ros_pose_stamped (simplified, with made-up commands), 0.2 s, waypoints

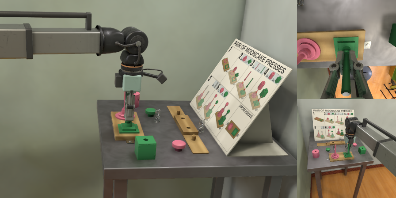R 812 156 65, 0 0 -100, -1 -100 0, 10. Camera 664 -943 512, 17 93 -33, 98 -16 7
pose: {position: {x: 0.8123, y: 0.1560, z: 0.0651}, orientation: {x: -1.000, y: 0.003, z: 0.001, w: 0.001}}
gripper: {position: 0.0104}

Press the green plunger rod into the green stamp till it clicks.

pose: {position: {x: 0.8122, y: 0.1558, z: 0.0423}, orientation: {x: -1.000, y: -0.004, z: 0.000, w: 0.003}}
gripper: {position: 0.0000}
